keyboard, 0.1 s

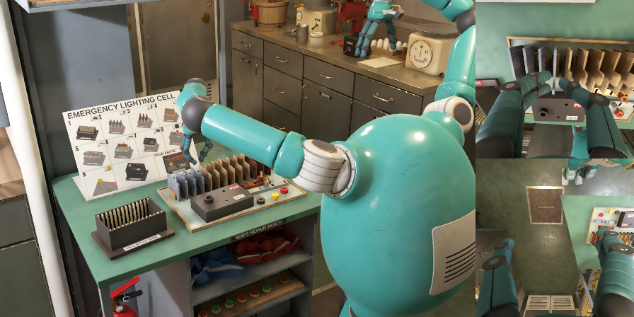R 434 386 1538, 0 100 0, -84 0 -55, 126, tips 0 -75 146, 12 74 147, -12 74 147. L -144 720 1449, -3 100 -3, 88 4 48, 11, tips 0 15 146, 12 -14 146, -12 -14 146. Base. Camera 843, -1 45 89, 100 1 0

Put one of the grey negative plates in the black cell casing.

-
